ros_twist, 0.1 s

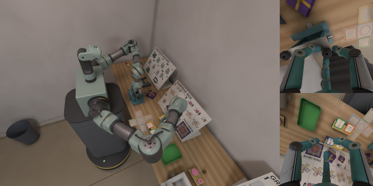R 463 -339 221, 0 0 -100, 0 100 0, 44, tips 0 -30 146, 26 15 147, -26 15 147. L 356 64 153, 0 1 -100, 26 -97 -1, 36, tips 0 26 146, 22 -13 147, -22 -13 147. Base. Camera 122 -667 1008, 22 63 -75, 96 -29 4

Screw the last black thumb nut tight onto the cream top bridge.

right_twist: {linear: {x: 0.000, y: 0.000, z: 0.000}, angular: {x: 0.00, y: 0.00, z: 0.00}}
right_gripper: {position: 0.044}
right_thumb: {thumb_x: 0.000, thumb_y: 0.000, thumb_z: 0.000}
right_index: {index_x: 0.000, index_y: 0.000, index_z: 0.000}
right_middle: {middle_x: 0.000, middle_y: 0.000, middle_z: 0.000}
left_twist: {linear: {x: 0.000, y: 0.000, z: 0.000}, angular: {x: 0.00, y: -0.02, z: 2.10}}
left_gripper: {position: 0.036}
left_thumb: {thumb_x: 0.000, thumb_y: 0.000, thumb_z: 0.000}
left_index: {index_x: 0.000, index_y: 0.000, index_z: 0.000}
left_middle: {middle_x: 0.000, middle_y: 0.000, middle_z: 0.000}
cmd_vel: {linear: {x: 0.000, y: 0.000}, angular: {z: 0.00}}
